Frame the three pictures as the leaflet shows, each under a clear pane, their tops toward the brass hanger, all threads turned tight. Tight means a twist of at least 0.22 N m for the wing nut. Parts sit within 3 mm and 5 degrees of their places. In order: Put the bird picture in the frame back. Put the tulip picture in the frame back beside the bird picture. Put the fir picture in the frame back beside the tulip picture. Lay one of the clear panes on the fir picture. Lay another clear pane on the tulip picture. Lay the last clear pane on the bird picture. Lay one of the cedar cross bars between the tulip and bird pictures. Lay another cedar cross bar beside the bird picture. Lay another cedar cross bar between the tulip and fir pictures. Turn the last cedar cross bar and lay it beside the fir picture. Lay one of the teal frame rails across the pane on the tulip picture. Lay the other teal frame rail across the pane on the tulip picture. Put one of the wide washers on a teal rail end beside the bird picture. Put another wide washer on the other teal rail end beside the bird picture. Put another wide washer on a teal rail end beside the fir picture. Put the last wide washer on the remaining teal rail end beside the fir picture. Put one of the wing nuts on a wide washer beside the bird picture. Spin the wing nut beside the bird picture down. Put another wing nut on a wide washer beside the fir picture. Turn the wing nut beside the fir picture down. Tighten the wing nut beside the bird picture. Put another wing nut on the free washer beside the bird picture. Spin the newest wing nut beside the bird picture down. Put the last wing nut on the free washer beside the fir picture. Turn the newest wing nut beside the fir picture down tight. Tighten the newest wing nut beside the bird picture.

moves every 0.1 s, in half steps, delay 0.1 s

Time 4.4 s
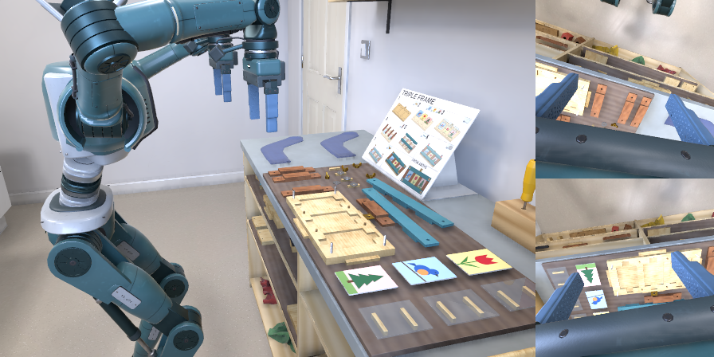C522 R494553453499600500470500595110e438507405 L465553534500600500470500595110e438517602

hold
B501499501
B502496503
B504491505
B506486507
B507482510
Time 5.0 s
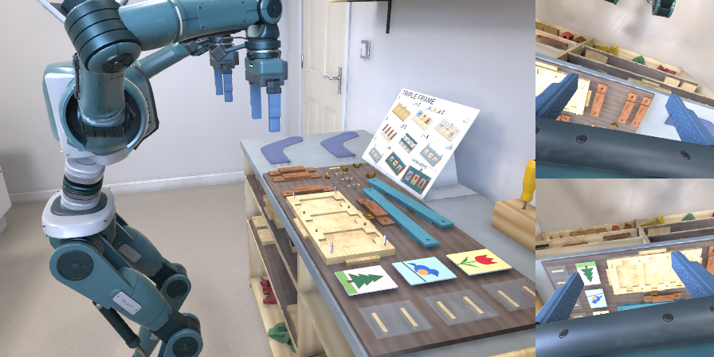C522 R497553452499600500469500595110e442507403 L466553533500600500469500595110e440517600

B509478513
B511475515
B512471516
B513469517
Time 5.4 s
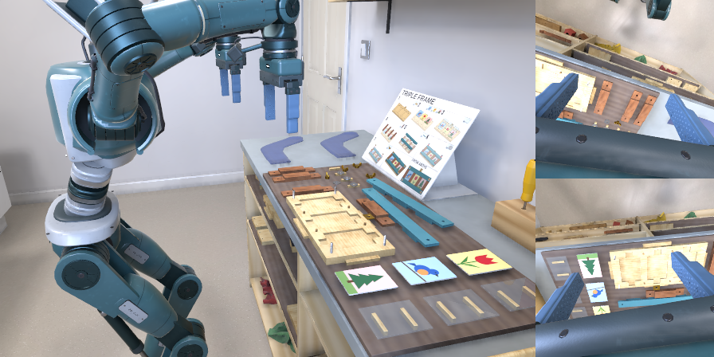C522 R506553449499600500465500594110e455507396 L473553528500600500465500594110e444517594

B515467519
B516465520
B516464521
B516464521
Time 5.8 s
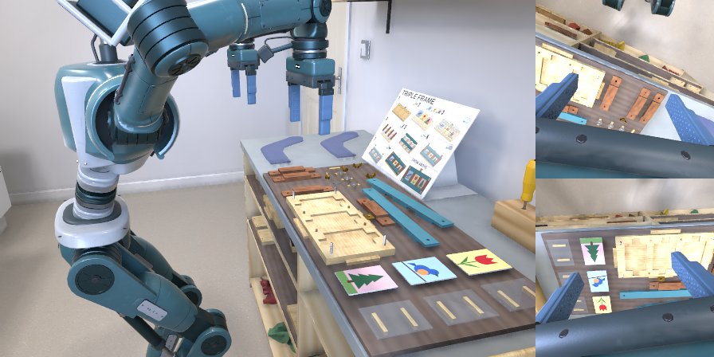C522 R521553444499600500460500591110e473507389 L483554521500600500459500591110e450517585

B516464521
B516464521
B515465520
B514466519
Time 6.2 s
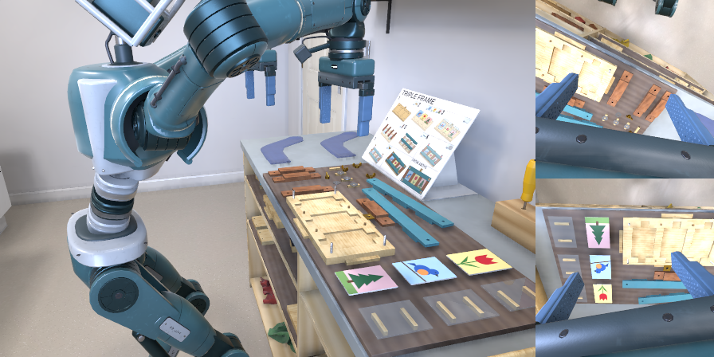C522 R537553441499600500454500589110e492507382 L494553515500600500453500588110e457517577

B514469518
B513472517
B511475515
B509478512
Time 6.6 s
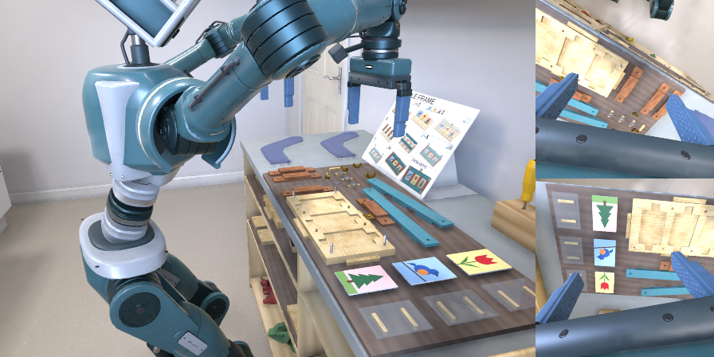C522 R551554438499600500449500586110e508507378 L504554510500600500449500586110e463517570

B508481510
B506486508
B504490506
B502495503
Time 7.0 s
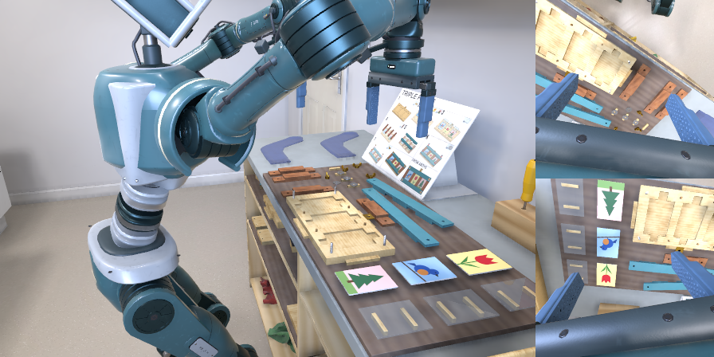C522 R558554437499600500446500584110e517507376 L509554508500600500446500584110e466517567

hold
hold
hold
R501500499500502500500
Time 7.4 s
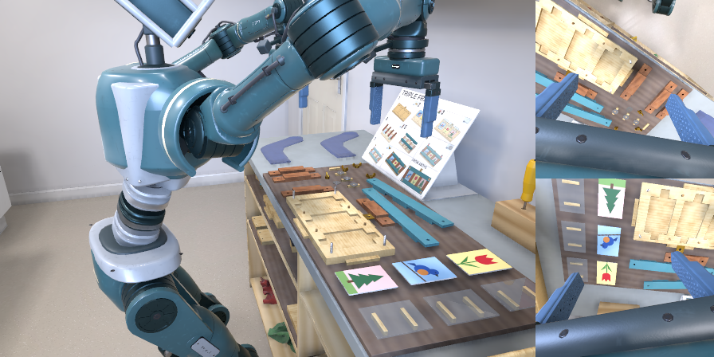C522 R559553437499600500446500584110e517507376 L510553508500600500446500584110e466517567

R503502492500506500500
R507504483501512499500
R508506476501520499500e489508485
R513508470501526499500e487510482
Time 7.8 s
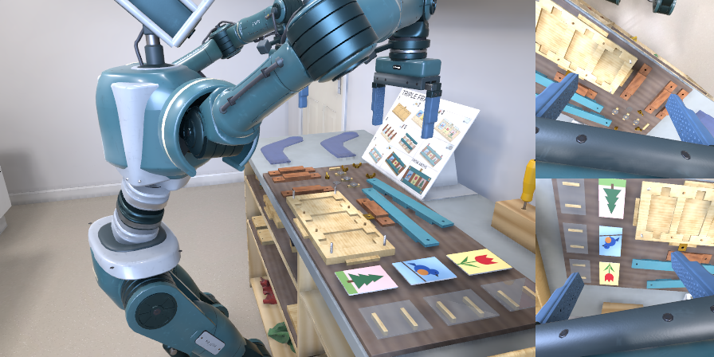C522 R560554435500600500452499588110e516509374 L510553508500600500446500584110e466517567

R515512463503532497500e486516478
R515518457504538499500e484522474
R517522453504544499500e483526472
R517526450506548500500e485530471
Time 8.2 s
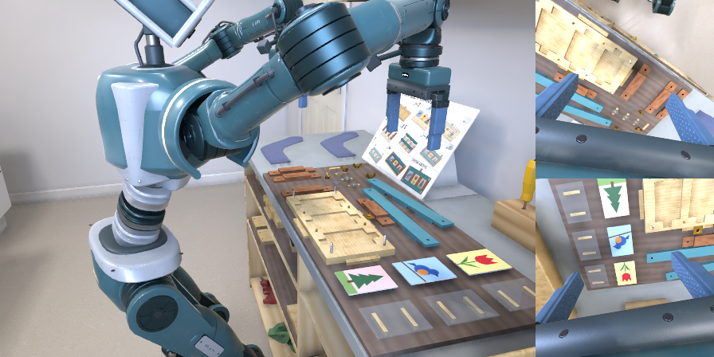C522 R563557426501600503477497597110e513514368 L510553508500600500446500584110e466517567

R515534451507550502500e485536471
R514542453505552503500e489542472
R512548457505554506500e491546475
R511552464505554506500e494546478
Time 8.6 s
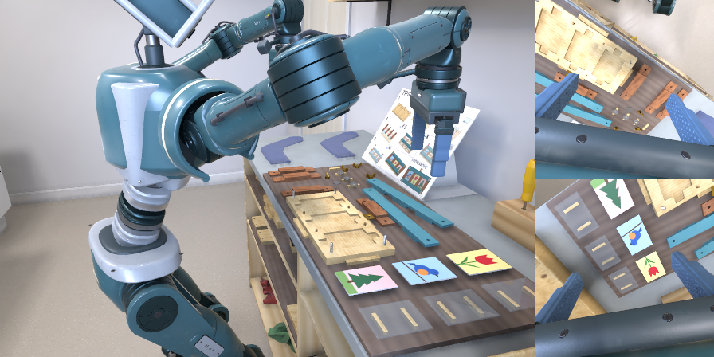C522 R567565416501600507516493598110e510523362 L510553508500600500446500584110e467517567

R510558472505552506500e497550481
R510562481505550509500e504552486
R509564492504550510500e512556492
R510562502502548509500e513550496
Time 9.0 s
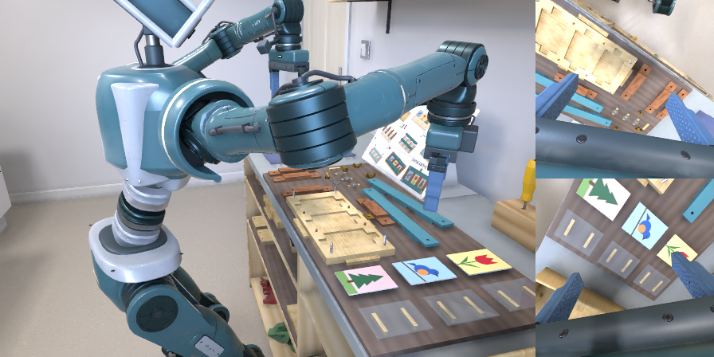C522 R569579410499599512554491584110e511535358 L510553508500600500446500584110e467517567

R509562510500544508500e517548501
R509558519500540508500e525546507
R509554525498536507500e526540509
R510548529495534507500
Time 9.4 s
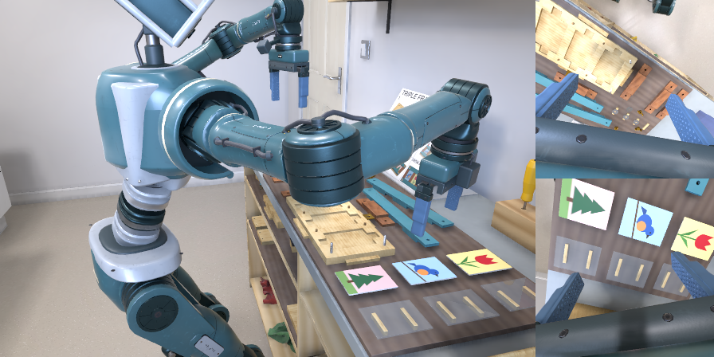C522 R571592414496599512579495562110e515544360 L510553508500600500446500584110e467517567

R510542532494532505500
R510538532494528503500
R510530529493526501500e526518517
R510524529492522500500e526508520 Le500498500
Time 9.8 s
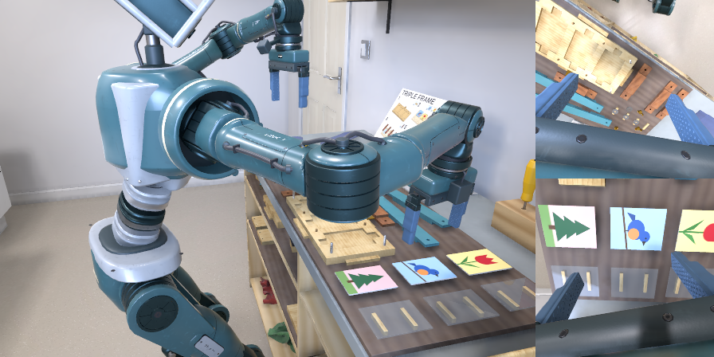C522 R573601420495600509591501542110e522550364 L510553508500600500446500584110e467517567

R510520526493520498500e523506517
R511514525493518495500e523504517
R509512519493514498500e520500514
R505508514495512497500e515498511
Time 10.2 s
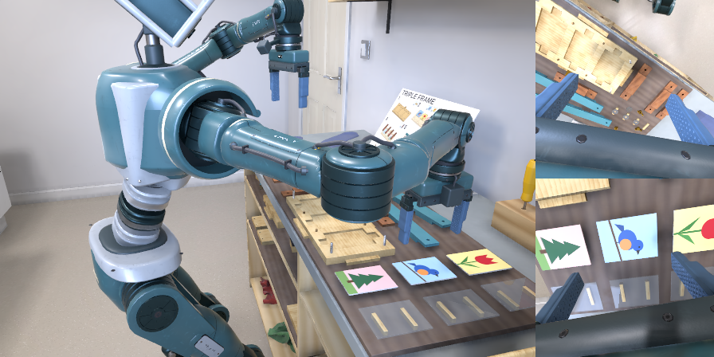C522 R575605426498600503596501528110e526550368 L510553508500600500446500584110e467516567

R505506512497510497500e509500508
R504504507497506497500e508500506
R503502503e504500504
Re503498500
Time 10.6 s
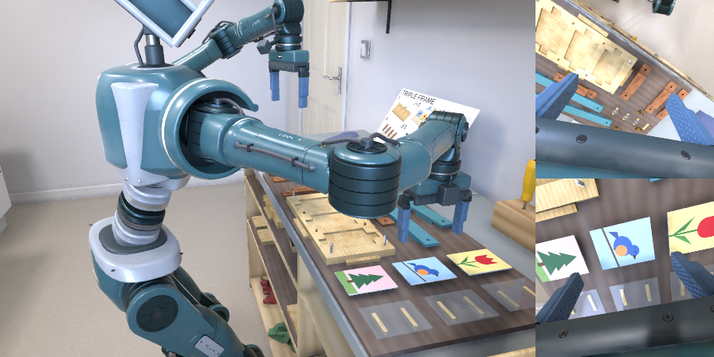C522 R576606428500600500598500522110e528550370 L510554508500600500446500584110e466517567

hold
hold
R500502500 L499500501
R500512500 L489500512500498500500e484488512
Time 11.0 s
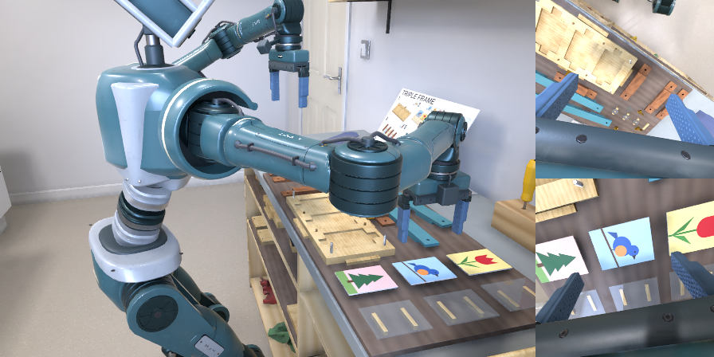C522 R576606428500600500598500522110e528550370 L510553508500600500446500584110e466517567

R499526501499500501500 L479500527500494500500e466480525
R498544504 L460500549500490500500e449488545
R498556504 L444500569499486501500
R500548503500498500500 L433500581499484501500
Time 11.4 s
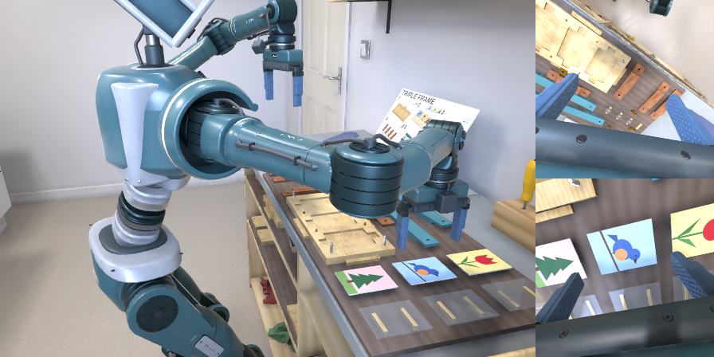C522 R576613428499600500598501522110e529552371 L503554515500600500441500581110e456515576

R499532501 L429500582500484500500
R500518500 L429500582501482501500
L430500584501482501500e405518553
R500500500 L432500585499484501500e393510542
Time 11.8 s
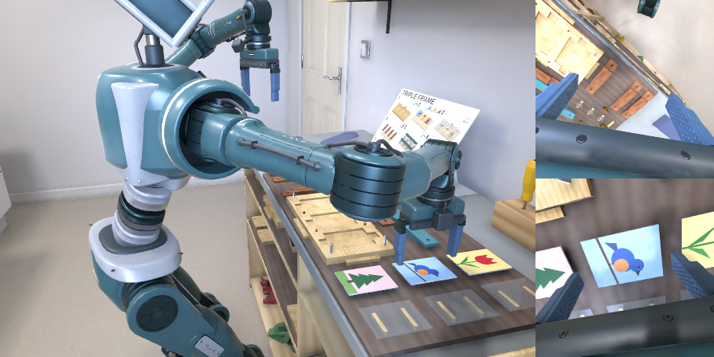C522 R576620429499600500597501523110e529552371 L487554534501600500431500572110e436519589

L429498585499484501500e386512535
L430498584501482501500e392520527
L432500583501482501500
L432500585500484500500
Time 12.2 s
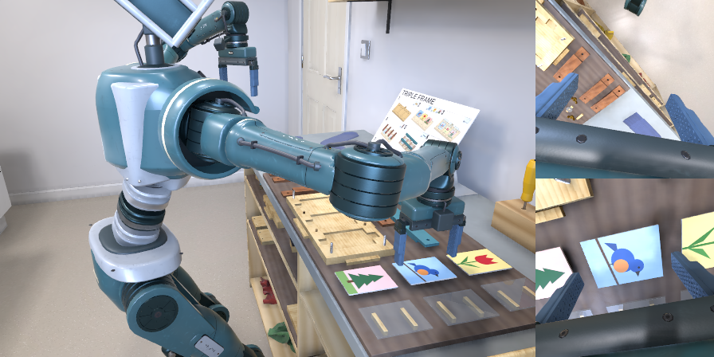C522 R576620429499600500597501523110e529552371 L472554552500600500422500563110e412524595

L432502585500484500500
L433502581501484501500
L439500576501484501500e417524488
L454500557501488501500e432504483
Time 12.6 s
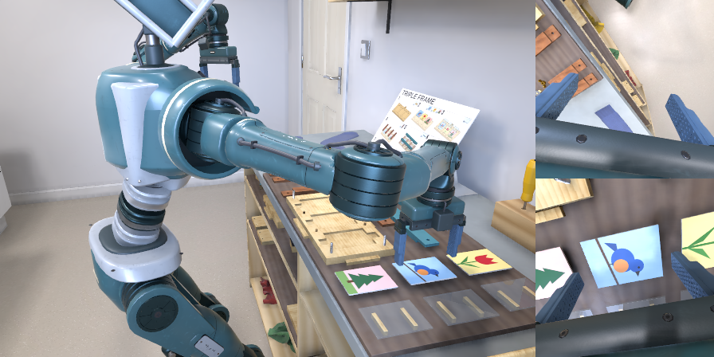C522 R576620429499600500597501523110e529553371 L457554570500600500415501552110e391533595

L471498537500494500500e458498486
L488498516
L497500505501498501500
hold
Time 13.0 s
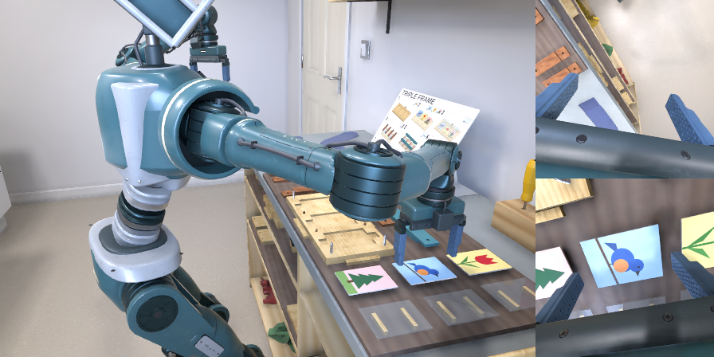C522 R576620429499600500597501523110e529552371 L451554577500600500413501549110e386533593

hold
R500510500
R500520500
R500526500500502500500
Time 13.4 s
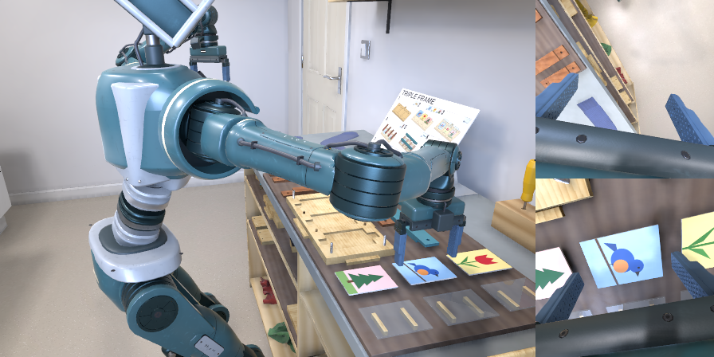C522 R576621429499600500597501523110e529553371 L451554577500600500412500548110e386533593

R500524500
R500520500
R499516501
R499510501
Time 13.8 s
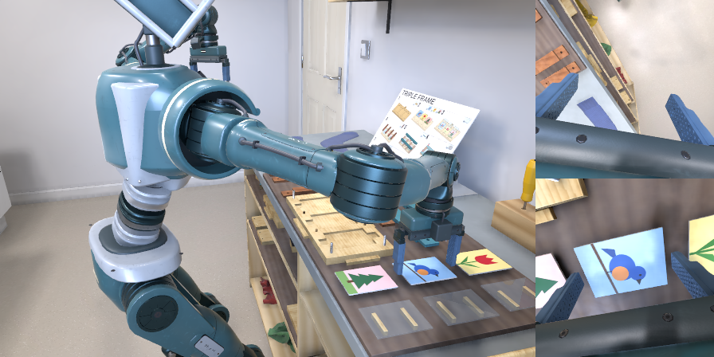C522 R576626429499600500598501522110e530554372 L451554577500600500412500548110e386533593

hold
hold
R500500500500500500483
hold
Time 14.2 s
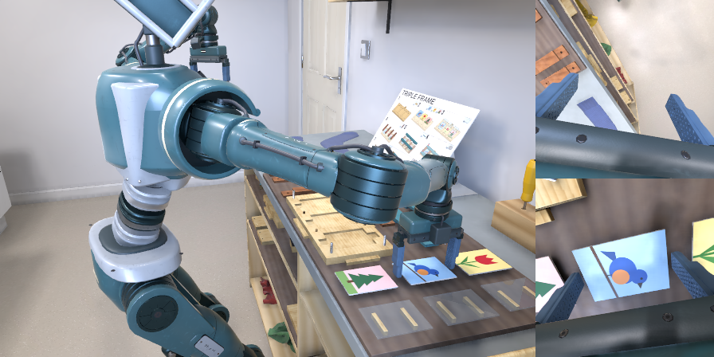C522 R575627429499600500598501522109e530554372 L451554577500600500412500548110e386533593

hold
hold
hold
hold
R500482500500500500490
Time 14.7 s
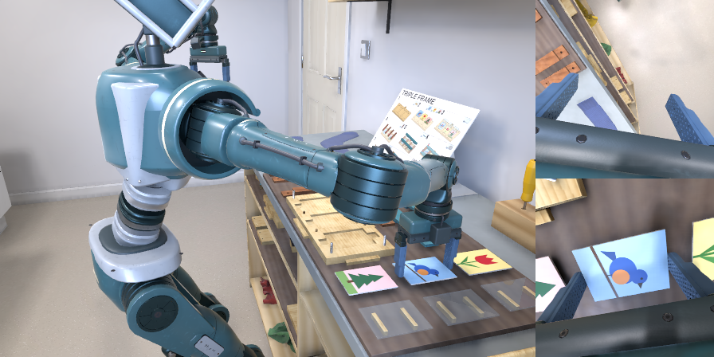C522 R575627429499600500598501522101e530554372 L451554577500600500412500548110e386533593

R499464501
R492448515
R481442533
R468458561500500503500
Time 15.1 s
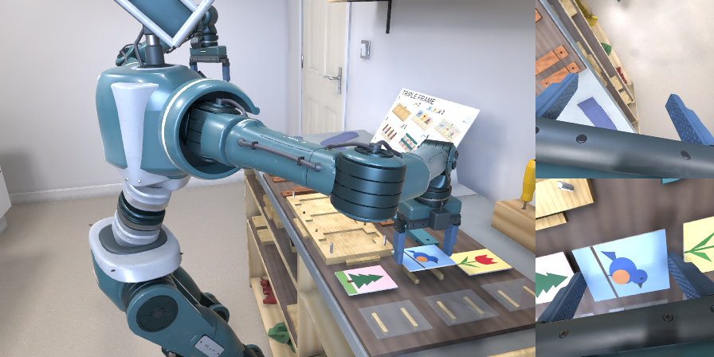C522 R573616432500600500598500522101e530552372 L451554577500600500412500548110e386533593

R459482583
R452496594
R451500595501500501500e538504549
R450502594
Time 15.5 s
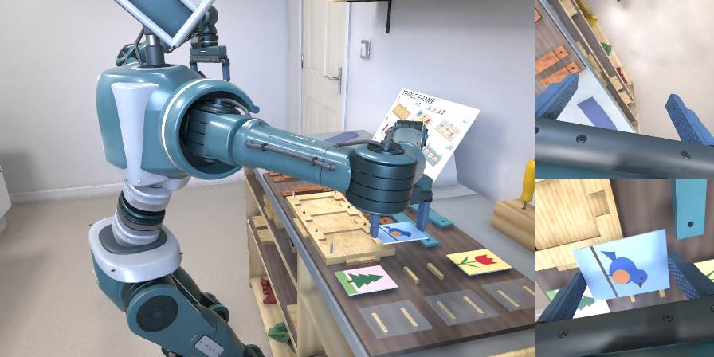C522 R563614451498600500598502522101e537554381 L451554577500600500412500548110e386533593

R451500595
R451500595503500503500
R451500595
R450500594
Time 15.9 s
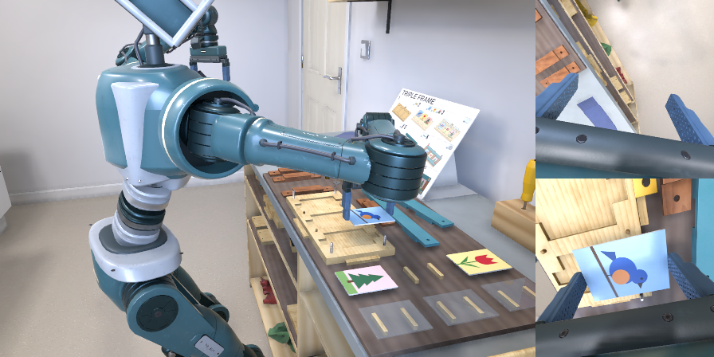C522 R552614472497600501598503522101e545557397 L451554577500600500412500548110e386533593

R450500594503500500500e528506588
R451500595
R451500595503498503500
R451500595
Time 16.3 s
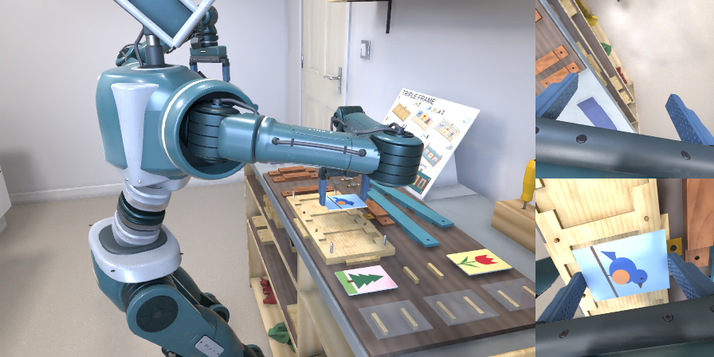C522 R540614493496600502597503522101e550559417 L451554577500600500412500548110e386533593

R451502592
R461518573
R472534552503500500500
R487540528
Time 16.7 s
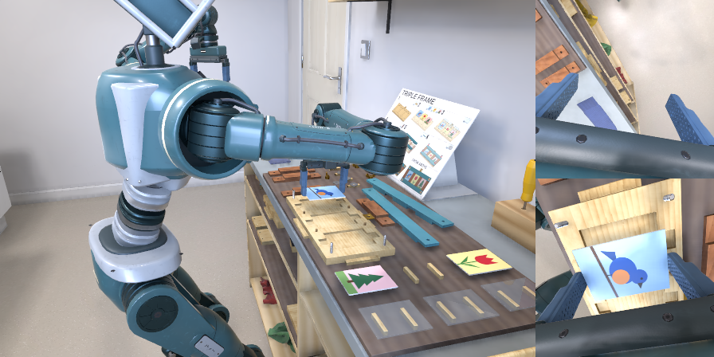C522 R531618509496600503597504523101e550562434 L451554577500600500412500548110e386533593

R497536508
R500522500
hold
hold
